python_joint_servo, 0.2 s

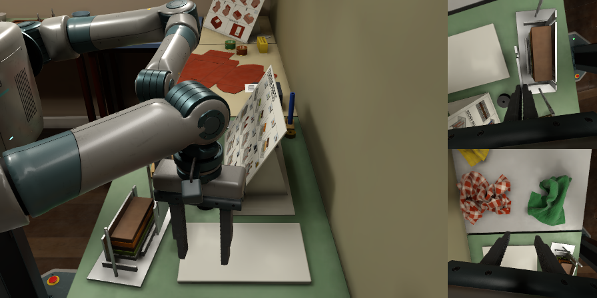R joints 110 54 -100 91 -78 96 -46, 626 -398 247, 0 0 -100, -99 13 0, 60. L joints 99 8 -97 106 97 -82 3, 492 -68 133, -1 1 -100, -100 7 1, 4. Torso joints 723. Base. Camera 694 -874 758, -6 84 -54, 100 6 -1
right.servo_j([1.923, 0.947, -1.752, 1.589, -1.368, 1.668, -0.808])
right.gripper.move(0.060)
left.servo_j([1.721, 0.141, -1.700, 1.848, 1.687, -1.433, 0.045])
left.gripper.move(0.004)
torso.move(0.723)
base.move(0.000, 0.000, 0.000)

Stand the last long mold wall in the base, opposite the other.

right.servo_j([1.923, 0.947, -1.751, 1.590, -1.368, 1.668, -0.806])
left.servo_j([1.714, 0.019, -1.681, 1.790, 1.681, -1.434, 0.072])
left.gripper.move(0.000)
